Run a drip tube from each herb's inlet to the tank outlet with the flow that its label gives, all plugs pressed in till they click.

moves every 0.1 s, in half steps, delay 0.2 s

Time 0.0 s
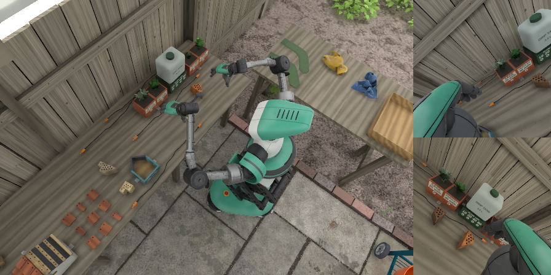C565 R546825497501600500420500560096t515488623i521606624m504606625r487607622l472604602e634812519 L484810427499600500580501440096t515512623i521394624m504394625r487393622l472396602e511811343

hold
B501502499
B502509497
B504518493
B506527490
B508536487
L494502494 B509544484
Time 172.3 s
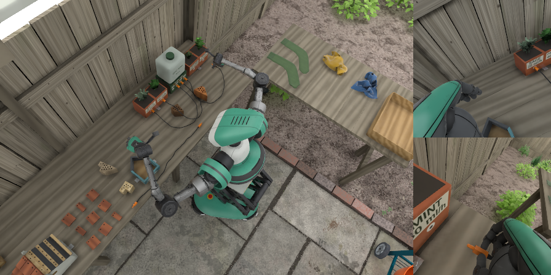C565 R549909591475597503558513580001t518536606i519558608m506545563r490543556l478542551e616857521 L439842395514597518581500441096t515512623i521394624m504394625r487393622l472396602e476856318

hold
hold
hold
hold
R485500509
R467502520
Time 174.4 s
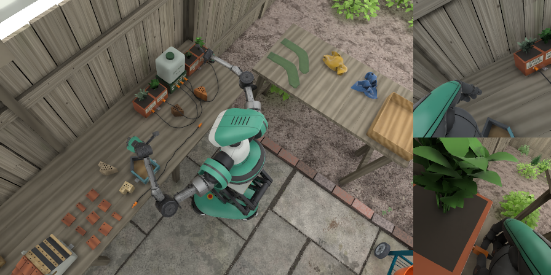C565 R534911602476597504560512579001t518536606i519558608m506545563r490543556l478542551e594858522 L439842395514597518581500441096t515512623i521394624m504394625r487393622l472396602e476856318

R494500502
R490498505
R488498505
R486500505
R486500503
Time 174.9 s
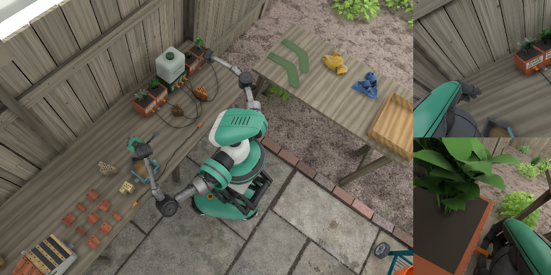C565 R533911602476597504560512579001t517536606i518558608m506545563r490543556l478542551e592858522 L439842395514597518581500441096t515512623i521394624m504394625r487393622l472396602e476856318

hold
Rt504523486
hold
hold
hold
R496500498t503518491i506476480
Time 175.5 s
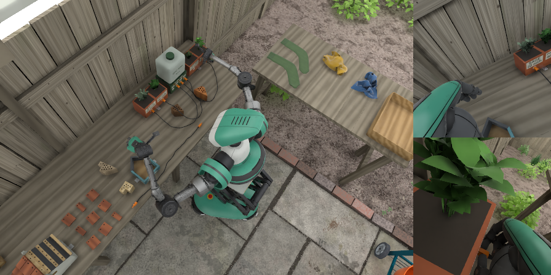C565 R532911603476597504560512579001t516536605i518558608m506545563r490543556l478542551e591858522 L439842395514597518581500441096t515512623i521394624m504394625r487393622l472396602e476856318

R498500496t501506497i502490494
Rt500499500i500501500
R498500496
R502500494t500498500i500502500
R509502491t500497500i500502500
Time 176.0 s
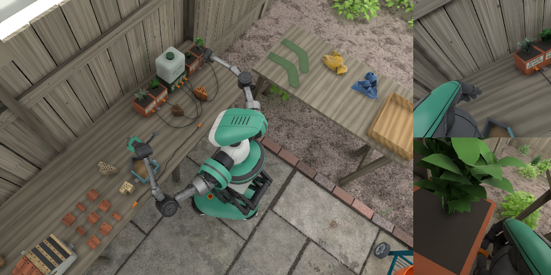C565 R532911602476597504560512579002t517535606i518560608m506545563r490543556l478542551e591858522 L439842395514597518581500441096t515512623i521394624m504394625r487393622l472396602e476856318

R519502489i500503500
R525502488
R519502491i500502500m500500501r500500501l500500501
R512502493i499501499m500499505r500498503l500499504
Rt500499500m500498507r500497504l500499503
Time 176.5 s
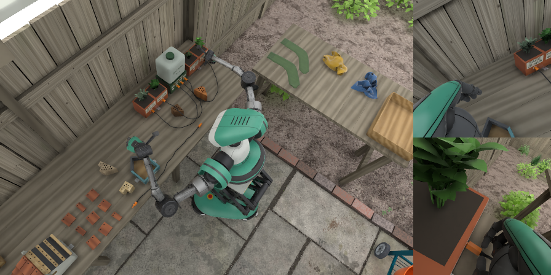C565 R536912600476597504560512579007t517532606i518563609m506545563r490543556l478542551e598858523 L439842395514597518581500441096t515512623i521394624m504394625r487393622l472396602e476856318

Rt501499501m500498508r500498506l501498505
Rm500500506r500499504l500500503
Ri500499500m500501504l500500503
Rt500503500i500497500m500501503r500500504l500499503
Rt500505500i501495500l501499503
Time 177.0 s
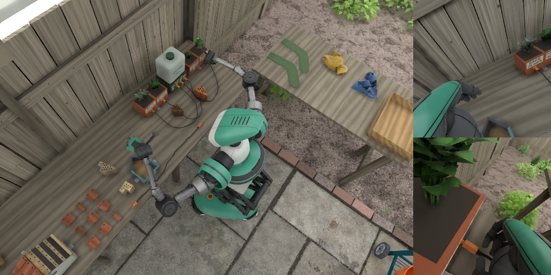C565 R537912599476597504560512579007t518531606i518564608m506543573r490540563l478540557e599858523 L439842395514597518581500441096t515512623i521394624m504394625r487393622l472396602e476856318

Ri501495500m500500501
Ri501495500
Ri500495500
Rt500501500i500495500
Rt500502500i500495500
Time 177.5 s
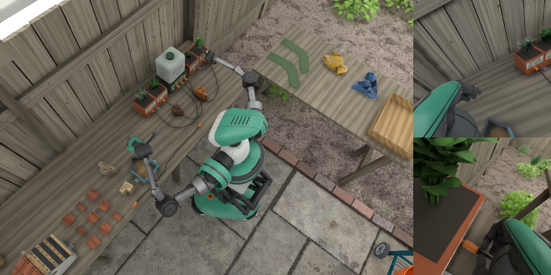C565 R537912599476597504560512579000t517536607i519557608m506543574r490540566l479539560e599858523 L439842395514597518581500441096t515512623i521394624m504394625r487393622l472396602e476856318

Rt500503500i501495500
Rt500501499i500498499
Rt501504497i501495497m500500498r500500498l500500498
Ri501495497m500500497r500500497
Rl500500497
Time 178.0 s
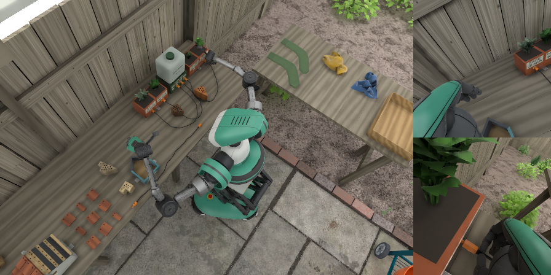C565 R537912599476597504560512579000t517537607i519554608m506543574r490540566l479539559e599858523 L439842395514597518581500441096t515512623i521394624m504394625r487393622l472396602e476856318

Rm500500498r500501498
Rm500500498
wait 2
R496496504
R493494509
R482492507
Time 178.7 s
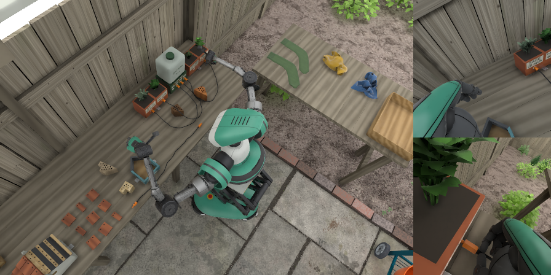C565 R537912600476597504560512579000t517536606i519553608m506543570r490541563l479539557e599858523 L439842395514597518581500441096t515512623i521394624m504394625r487393622l472396602e476856318

R472494506
R466494504t501506497i501494496m500500499r500500499l500501499
R462494505i502493495
Rt501506497i502492495r500500498
R472498502t501506497i502490494m500500499l500500499
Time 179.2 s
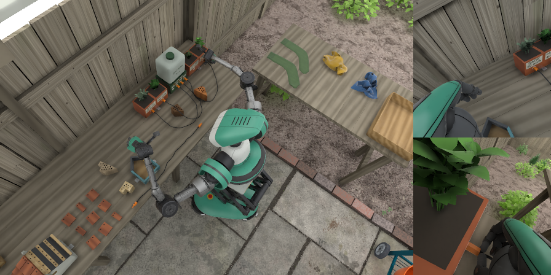C565 R534911601476597504561512578000t517538605i518556609m506543569r490541562l479540556e593858522 L440842395513597518580500441096t515512623i521394624m504394625r487393622l472396602e476856319

Ri502489494m500500498
Rt501507497i502488494r499501498l500500499
R472498500
R476494496t500503498i498493495m500500501r500500501l501500500
R483494487t499495500i496504497m500500505r500498503l500500502e516486501
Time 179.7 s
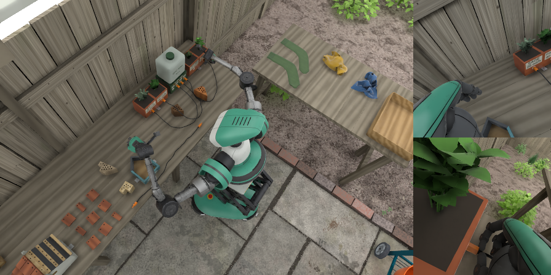C565 R536911601477597504562512578000t518537606i524555610m506543567r490542560l478540555e594858522 L441841395513597518580500441096t515512623i521394624m504394625r487393622l472396602e476856319

R487494485t499488501i495512498m500500506r500498504
R491492485t499486501i497513498m500500506r500500502
R501486480500490500500i498510499r500500502l500500502
R510478469502482498500t500496500i498505498r500500502
R513462457502472498500i498502498r500500502
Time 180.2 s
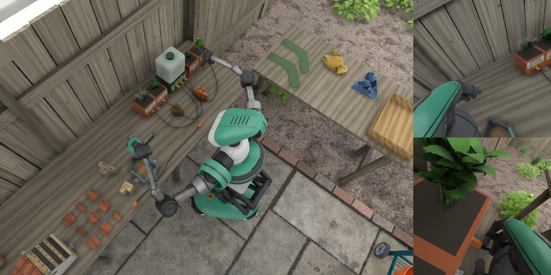C565 R532910597475597503558512581017t517526606i518571608m506543574r490540563l478540557e597856522 L439842394514597518581500441096t515512623i521394624m504394625r487393622l472396602e476856318

R508450447502466500500i499499499r500500502l501500501
R504444442502464500500i500497501
R500444442502462498500
R498442444502462500500l500499501
R498444444502462500500
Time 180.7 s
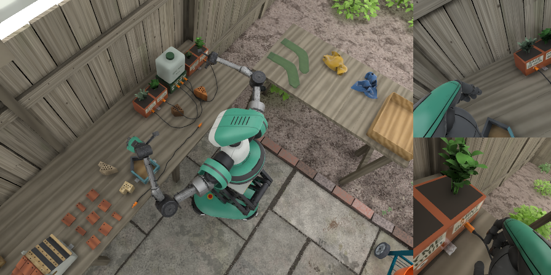C565 R535898584476597498532509594018t517524606i517570608m506543575r490540566l479540559e614854521 L439842395514597518581500441096t515512623i521394624m504394625r487393622l472396602e476856318

R498444442502464500500
R496442442502464500500
R496442444502462500500
R496444444502462500500
R496442442502464500500
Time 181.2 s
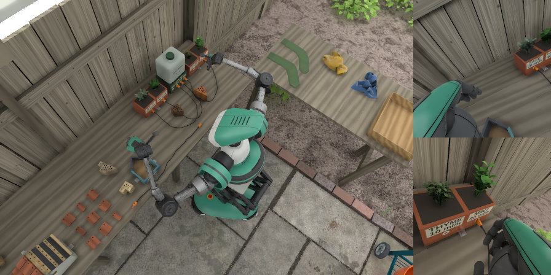C565 R533883568478597493498507600017t517524606i517570608m506543575r490540566l478539559e623854519 L439842395514597518581500441096t515512623i521394624m504394625r487393622l472396602e476856319

R496442442502464500500
R496442442502462502500
R494444442502462502500
R494442442502464502500
R494442444502464502500
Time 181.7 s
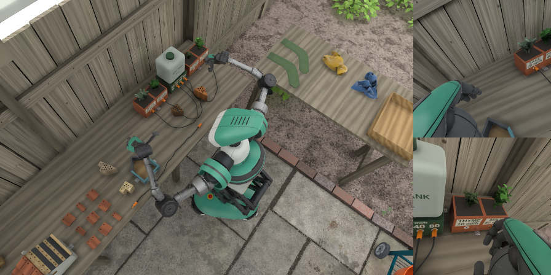C565 R532868553481597489465504594017t517524606i517570608m506543575r490540566l478539559e627853517 L439842395514597518581500441096t515512623i521394624m504394625r487393622l472396602e476856319

R496442442502462502500e500482496
R496444442502462500500
R494444442500464502500
R494446444500464502500
R496450450500468502500
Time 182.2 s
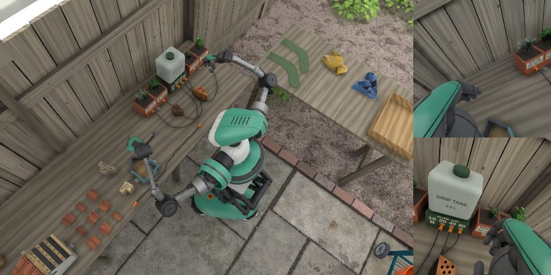C565 R530853538484598485436502577017t517524606i517570608m506543575r490540566l478539559e626849517 L439842395514597518581500441096t515512623i521394624m504394625r487393622l472396602e476856319

R497456458500472502500
R498468468500480502500
R498478478500486500500
R499488488500492500500
hold
